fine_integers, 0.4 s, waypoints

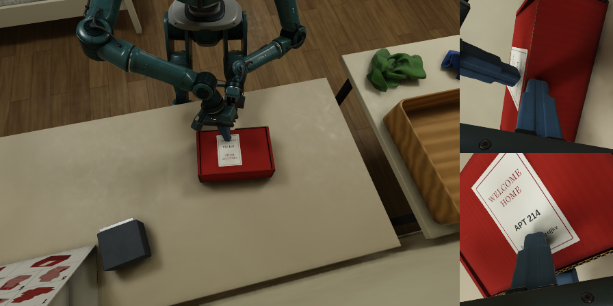R 518 82 94, 33 30 -90, -30 -87 -40, 0. L 464 84 70, 96 -19 -23, -22 3 -97, 0. Base. Camera 905 71 896, -38 2 -92, 2 100 1
51750,8209,9353,-27027,5112,-3867,0,46416,8376,7001,-12705,15272,-12230,0,0,0,0

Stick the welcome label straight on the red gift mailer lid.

50850,7861,11732,-27168,5064,-3586,4000,45851,8316,7451,-12715,15301,-12216,4000,13,-19,-2
